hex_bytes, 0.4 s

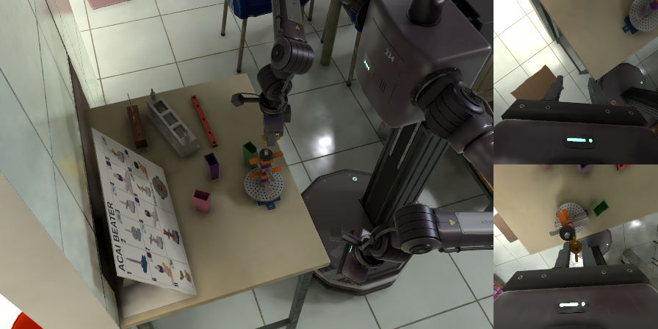R 68 1007 773, 1 100 0, -4 0 100, 21. L 205 1057 439, -39 90 17, 38 -1 93, 48. Base. Camera 1240, 0 83 56, 100 0 0

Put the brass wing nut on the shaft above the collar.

88B71F86E7DF817803FFC7FD7FA8028008008008F7800800800
